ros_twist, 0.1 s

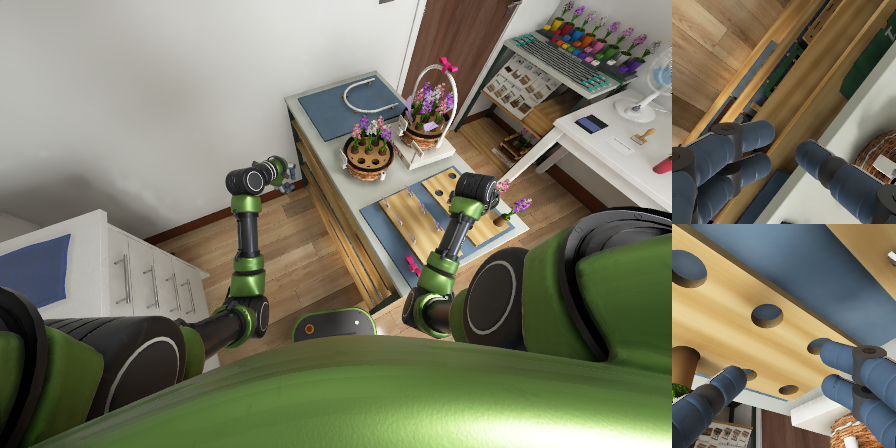R 464 -508 127, 45 -15 -88, 40 92 5, 46, tips 0 -32 145, 12 31 147, -12 31 146. L 612 90 152, 33 -24 -91, 74 -53 41, 13, tips 0 16 145, 12 -14 146, -12 -15 146. Base. Camera 96 -9 804, 45 -6 -89, -13 -99 0

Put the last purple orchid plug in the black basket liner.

right_twist: {linear: {x: -0.146, y: -0.226, z: -0.033}, angular: {x: -0.07, y: 0.03, z: -0.43}}
right_gripper: {position: 0.046}
right_thumb: {thumb_x: 0.000, thumb_y: 0.000, thumb_z: 0.000}
right_index: {index_x: 0.000, index_y: 0.000, index_z: 0.000}
right_middle: {middle_x: 0.000, middle_y: 0.000, middle_z: 0.000}
left_twist: {linear: {x: 0.000, y: 0.000, z: 0.000}, angular: {x: 0.00, y: 0.00, z: 0.00}}
left_gripper: {position: 0.014}
left_thumb: {thumb_x: 0.000, thumb_y: 0.000, thumb_z: 0.000}
left_index: {index_x: 0.000, index_y: 0.000, index_z: 0.000}
left_middle: {middle_x: 0.000, middle_y: 0.000, middle_z: 0.000}
cmd_vel: {linear: {x: 0.000, y: 0.000}, angular: {z: 0.00}}
